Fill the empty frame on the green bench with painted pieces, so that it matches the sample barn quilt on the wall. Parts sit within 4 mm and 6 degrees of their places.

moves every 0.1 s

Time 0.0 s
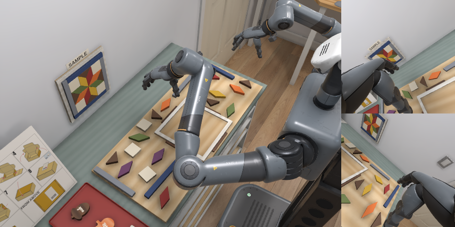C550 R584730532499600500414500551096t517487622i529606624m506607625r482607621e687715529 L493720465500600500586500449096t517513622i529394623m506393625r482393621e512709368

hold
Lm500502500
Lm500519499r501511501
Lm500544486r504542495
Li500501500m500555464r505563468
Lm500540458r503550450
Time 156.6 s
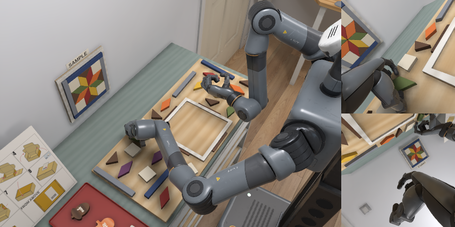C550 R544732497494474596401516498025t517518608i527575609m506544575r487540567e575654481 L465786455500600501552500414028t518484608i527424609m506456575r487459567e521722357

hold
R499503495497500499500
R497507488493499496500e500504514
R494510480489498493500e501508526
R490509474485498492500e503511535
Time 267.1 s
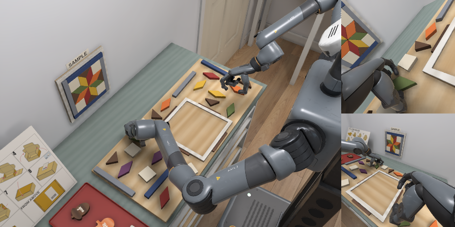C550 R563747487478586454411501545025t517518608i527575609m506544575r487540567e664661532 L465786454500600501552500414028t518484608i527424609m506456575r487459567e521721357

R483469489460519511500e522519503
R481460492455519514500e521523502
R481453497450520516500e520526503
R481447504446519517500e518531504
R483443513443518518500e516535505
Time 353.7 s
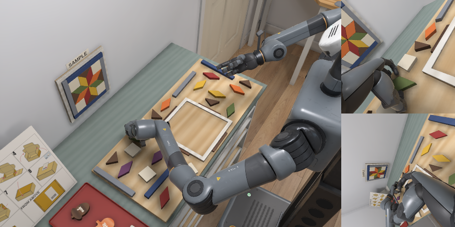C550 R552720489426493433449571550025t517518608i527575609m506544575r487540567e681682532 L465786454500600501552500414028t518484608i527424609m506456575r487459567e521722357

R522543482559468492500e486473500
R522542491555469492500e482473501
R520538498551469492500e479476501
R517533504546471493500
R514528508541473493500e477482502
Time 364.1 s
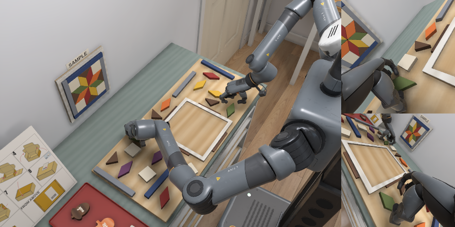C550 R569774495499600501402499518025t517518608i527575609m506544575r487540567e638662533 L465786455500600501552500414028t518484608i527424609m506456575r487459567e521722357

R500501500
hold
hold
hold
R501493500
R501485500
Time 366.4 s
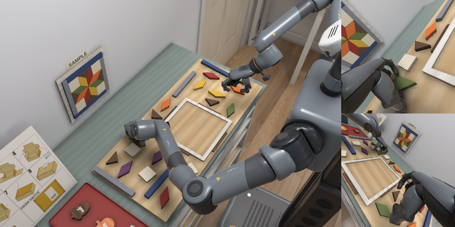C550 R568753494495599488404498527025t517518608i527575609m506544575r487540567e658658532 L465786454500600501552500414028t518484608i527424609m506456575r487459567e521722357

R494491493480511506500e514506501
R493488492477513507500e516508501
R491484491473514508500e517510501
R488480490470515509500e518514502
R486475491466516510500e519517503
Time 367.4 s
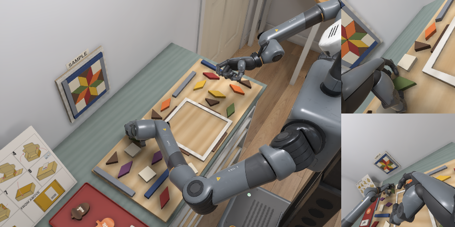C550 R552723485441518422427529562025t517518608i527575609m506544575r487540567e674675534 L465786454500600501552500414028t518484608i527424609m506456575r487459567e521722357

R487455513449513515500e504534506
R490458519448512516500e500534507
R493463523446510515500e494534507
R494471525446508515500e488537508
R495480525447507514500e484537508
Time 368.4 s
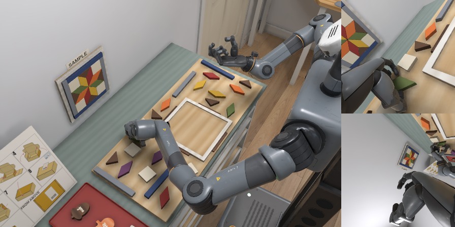C550 R546700509452419534413547488025t517518608i527575609m506544575r487540567e659707541 L465786454500600501552500414028t518484608i527424609m506456575r487459567e521722357

R497527501462502506500e464515503
R497529496466503504500e463512502
R499530493471503502500e464508500
R501530490475503501500e466504500
R503528489479503501500e466501499
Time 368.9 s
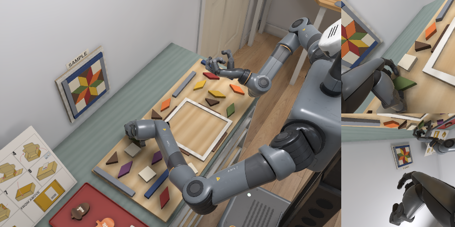C550 R545716508460449576409527470025t517518608i527575609m506544575r487540567e640712543 L465786454500600501552500414028t518484608i527424609m506456575r487459567e521722357

R504525489482503501500e469500498
R505523490486503500500e472497498
R507520491489503500500e475497497
R507516493491503500500e478496497
R506513495493503500500e481496497
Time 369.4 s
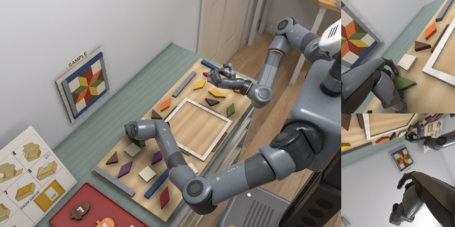C550 R548729503465469588407518469025t517518608i527575609m506544575r487540567e626711541 L465786454500600501552500414028t518484608i527424609m506456575r487459567e521722357

R506510496495502500500e484495497
R505508496497502500500e487497498
R504506498498501500500e491498497
R502503499499501500500e495498499
Re497499499
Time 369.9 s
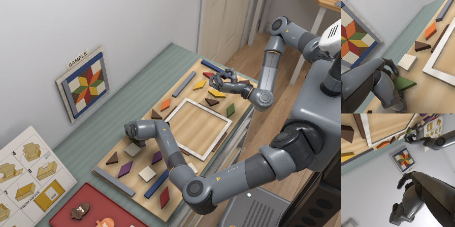C550 R550733502467474591406516470025t517518608i527575609m506544575r487540567e620709540 L465786454500600501552500414028t518484608i527424609m506456575r487459567e521722357

R501500500
hold
hold
hold
R498500499
R493500496501503500500e493511495
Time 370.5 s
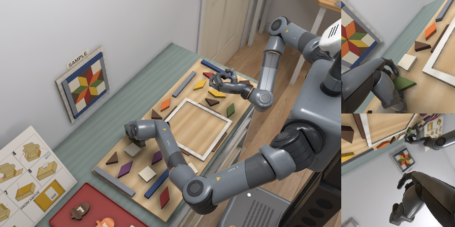C550 R550733501468474591406516471025t517518608i527575609m506544575r487540567e619709540 L465786455500600501552500414028t518484608i527424609m506456575r487459567e521722357

R486500492501506500500e486523488
R481500489501510499500e482533482
R481500489500512498500e482536478
R486500491499511497500e486531478
R492500495499507497500e492520484
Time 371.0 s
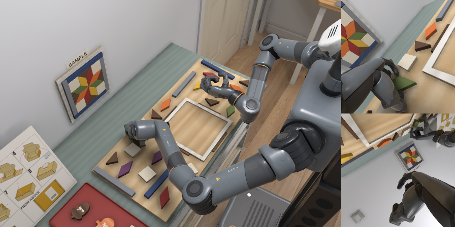C550 R542733497484475595402519489025t517518608i527575609m506544575r487540567e611725531 L465786454500600501552500414028t518484608i527424609m506456575r487459567e521722357

R497500498499503499500e497509493
hold
R500500500500500500500
R500500500
hold
R500499501
R499499503500499500500e505501502
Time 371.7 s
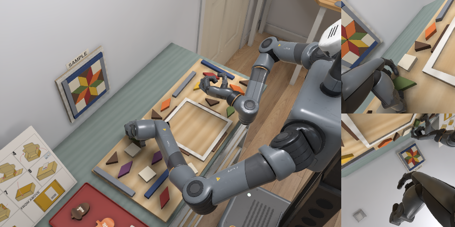C550 R542733496486475596402520491025t517518608i527575609m506544575r487540567e610727529 L465786454500600501552500414028t518484608i527424609m506456575r487459567e521722357

R498498505500498501500e509503503
R497496507500498501500e513504504
R496494511500497501500e518505505
R496492514501497501500e523506506
R496490517502496502500e527505507
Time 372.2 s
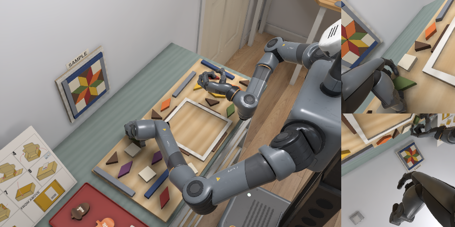C550 R540731501482475595403518487025t517518608i527575609m506544575r487540567e618729531 L465786454500600501552500414028t518484608i527424609m506456575r487459567e521722357

R496486521504495502500e532504508
R498483523507494502500e537503508
R501480525511494501500e541501507
R503477525515494500500e544498507
R506474524519493499500e546493506
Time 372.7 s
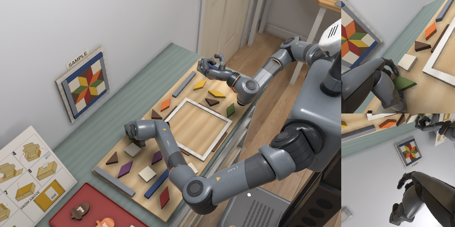C550 R539720514474460588404519480025t517518608i527575609m506544575r487540567e638730535 L465786454500600501552500414028t518484608i527424609m506456575r487459567e521722357

R509471522524494497500e548490504
R511470518530495494500e548486502
R512470512536496491500e546482501
R512472505541497489500e544477501
R511476498545497487500e541472499
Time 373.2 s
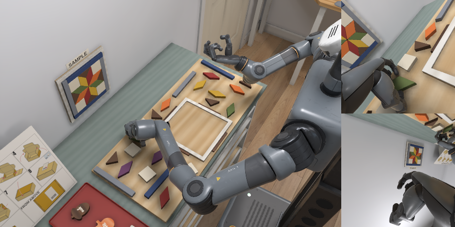C550 R544703521458424550410543489025t517518608i527575609m506544575r487540567e663722536 L465786455500600501551500414028t518484608i527424609m506456575r487459567e521722357

R509481491549498485500e536469498
R508489484553498483500e532465497
R506499477555497481500e527464496
R504509472556495480500e521462496
R504519470556492480500e516458497
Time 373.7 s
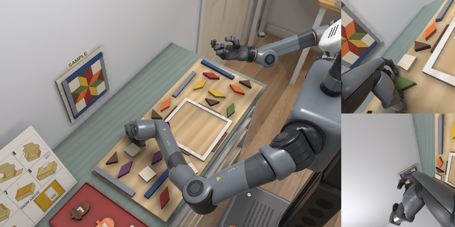C550 R547700509431434471428558538025t517518608i527575609m506544575r487540567e679703534 L465786455500600501551500414028t518484608i527424609m506456575r487459567e521722357

R505530470556490480500e509457498
R508538472556488480500e501459497
R511542476554486480500e498460498
R513545480552484480500e492464499
R516545485550482482500e487465500
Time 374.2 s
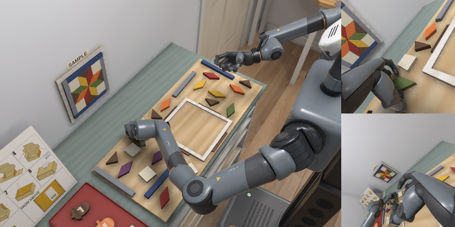C550 R552723493434520427432527569025t517518608i527575609m506544575r487540567e680682533 L465786455500600501552500414028t518484608i527424609m506456575r487459567e521722357

R518543491547481483500e482468499
R518539494543480483500e480471500
R518534497539480485500e479477501
R516527500536481487500e479481502
R514522502533482489500e480484502
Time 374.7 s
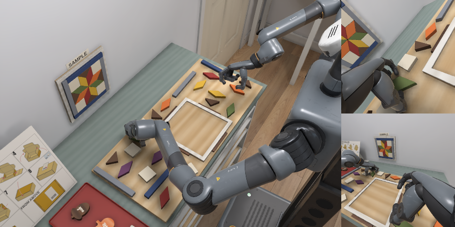C550 R562745492473585454414500551025t517518608i527575609m506544575r487540567e671669533 L465786454500600501552500414028t518484608i527424609m506456575r487459567e521722357

R512518503528483490500e480488501
R509513503524485492500e481490501
R507509503521486493500e483493501
R506507502517488494500e485495501
R504505502514491496500e488497501
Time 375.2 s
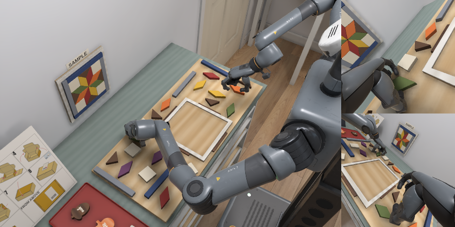C550 R568753495495599491403498525025t517518608i527575609m506544575r487540567e661664534 L465786454500600501552500414028t518484608i527424609m506456575r487459567e521722357

R502503501510493497500e491498501
R501502500506496498500
R501501500503498499500
hold
hold
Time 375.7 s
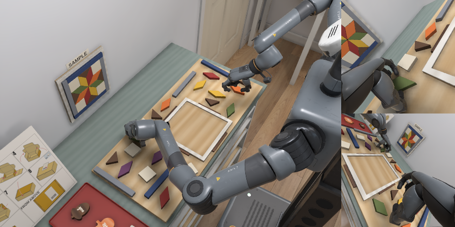C550 R569754495499600501402499518025t517518608i527575609m506544575r487540567e658663534 L465786454500600501552500414028t518484608i527424609m506456575r487459567e521722357

R500507500
R500515500e484493499
R500525500e471489497
R499533500e461490496
R500534500e461496497
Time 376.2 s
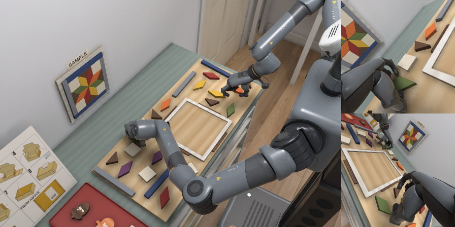C550 R569764495499600501402499518025t517518608i527575609m506544575r487540567e647660533 L465786454500600501552500414028t518484608i527424609m506456575r487459567e521722357

R500528500e469504499
R500519500
R501511499
hold
R500501500
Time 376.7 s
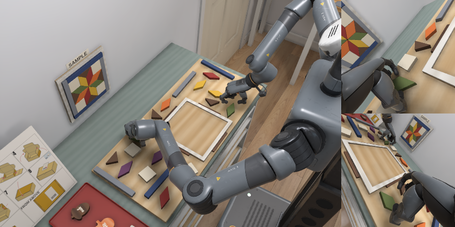C550 R569774495499600501402499518025t517518608i527575609m506544575r487540567e637662533 L465786455500600501552500414028t518484608i527424609m506456575r487459567e521722357

hold
hold
hold
R500493500
R500485500
R500475501 L500499499
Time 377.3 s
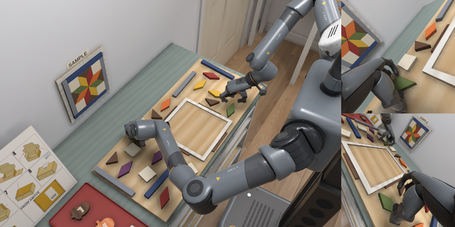C550 R568772495499600501402498518025t517518608i527575609m506544575r487540567e639660533 L465786455500600501552500414028t518484608i527424609m506456575r487459567e521722357

R501468500
R501467500e531493497
R500471500e528499498
R500481500e519501499
R500490500e510500499
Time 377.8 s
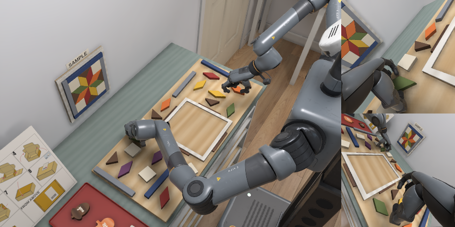C550 R569756495498600501402498518025t517518608i527575609m506544575r487540567e654657531 L465786454500600501551500414028t518484608i527424609m506456575r487459567e521722357

R499496500e504501500
hold
L500500500
hold
hold
R500499500499501500500
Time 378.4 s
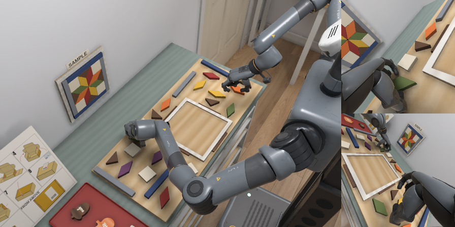C550 R568755495499600501402498518025t517518608i527575609m506544575r487540567e655657531 L465786454500600501552500414028t518484608i527424609m506456575r487459567e521722357

R500499499497502501500
R500498498494504502500e504501499
R499498496490506502500
R498496495487508503500e509503500
R497494494483510504500e512505500
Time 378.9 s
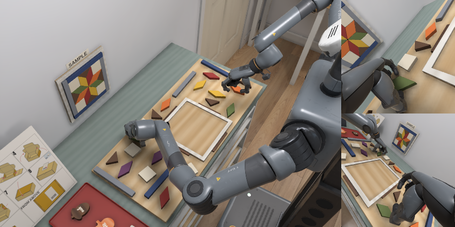C550 R567753493493599484404498529025t517518608i527575609m506544575r487540567e658658532 L465786454500600501552500414028t518484608i527424609m506456575r487459567e521722357

R494490492480512506500e515506501
R492487491476514507500e516509501
R490483490472515508500e518511502
R487478491468516509500e519514502
R485473491464516511500e519517503
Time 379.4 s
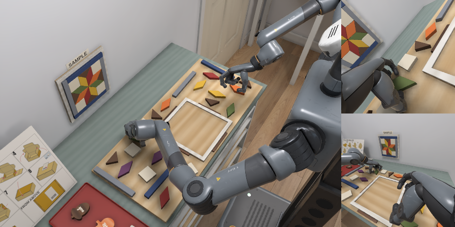C550 R561743487470577443415505553025t517518608i527575609m506544575r487540567e667663532 L465786454500600501552500414028t518484608i527424609m506456575r487459567e521722357

R483467492461517512500e518521503
R483462495458517513500
R483457499455517514500e515527505
R483454505451516515500e512530506
R485452510449514516500e507533506
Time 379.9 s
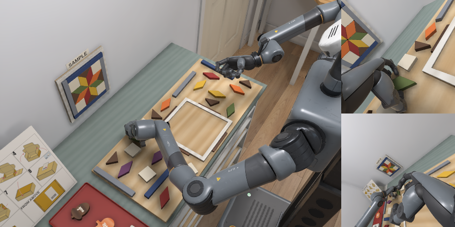C550 R551718486437503423428534560025t517518608i527575609m506544575r487540567e675676534 L465786454500600501552500414028t518484608i527424609m506456575r487459567e521722357

R488454515447513516500e503535507
R491458521446512515500e498536506
R493464525445510516500e493537508
R495473527445508516500e487538508
R497483528446506515500e482535507
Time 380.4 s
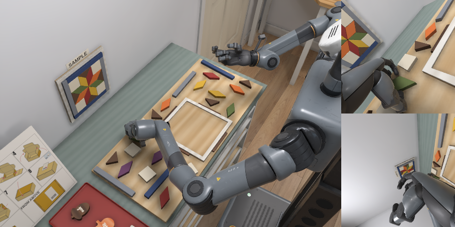C550 R547697500438426474422557524025t517518608i527575609m506544575r487540567e672694538 L465786454500600501552500414028t518484608i527424609m506456575r487459567e521722357

R497494526448505513500e480532507
R497504521450504512500e473531506
R497514516453503510500e471527505
R496521510456503509500e468522506
R496526504459503507500e465519504
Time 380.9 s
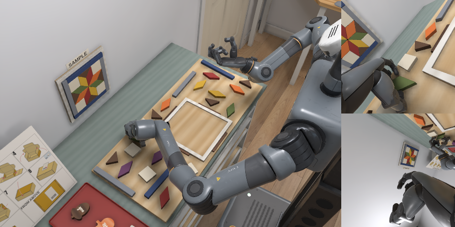C550 R546702511456424548411542483025t517518608i527575609m506544575r487540567e658709541 L465786454500600501552500414028t518484608i527424609m506456575r487459567e521722357

R497529498463503505500e464516502
R499531494468503504500e464511501
R500532490472503503500e464507501
R502530488476503502500e466504500
R503528488480503501500e468502498
